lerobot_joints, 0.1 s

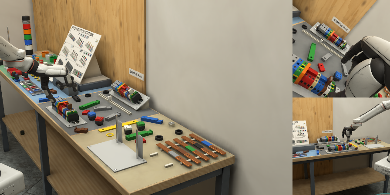R joints -26 -2 127 -86 46 91, 603 109 916, 28 -12 -95, 88 -36 30, 58, tips 22 16 176, 22 128 178, 9 62 105, -14 57 94, -30 56 85. Torso joints 379. Base. Camera -608 -1182 1532, 77 53 -34, 56 -83 0
{"j1.pos": -25.9, "j2.pos": -2.4, "j3.pos": 126.8, "j4.pos": -85.9, "j5.pos": 45.8, "j6.pos": 90.6, "grip.pos": 43, "thumb_x.pos": 21.6, "thumb_y.pos": 15.7, "thumb_z.pos": 176.2, "index_x.pos": 22.0, "index_y.pos": 128.2, "index_z.pos": 177.9, "middle_x.pos": 8.8, "middle_y.pos": 61.8, "middle_z.pos": 105.4, "ring_x.pos": -14.0, "ring_y.pos": 57.0, "ring_z.pos": 94.1, "little_x.pos": -30.0, "little_y.pos": 55.6, "little_z.pos": 84.7, "t1.pos": 379.4, "forward.pos": 0.0, "left.pos": 0.0, "turn_left.pos": 0.0}

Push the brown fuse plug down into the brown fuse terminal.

{"j1.pos": -25.8, "j2.pos": -2.4, "j3.pos": 126.9, "j4.pos": -86.0, "j5.pos": 45.5, "j6.pos": 90.8, "grip.pos": 41, "thumb_x.pos": 21.6, "thumb_y.pos": 15.3, "thumb_z.pos": 176.3, "index_x.pos": 21.6, "index_y.pos": 122.4, "index_z.pos": 178.0, "middle_x.pos": 8.7, "middle_y.pos": 61.5, "middle_z.pos": 105.4, "ring_x.pos": -14.1, "ring_y.pos": 57.1, "ring_z.pos": 94.3, "little_x.pos": -29.6, "little_y.pos": 55.6, "little_z.pos": 84.8, "t1.pos": 379.4, "forward.pos": 0.0, "left.pos": 0.2, "turn_left.pos": 0.0}
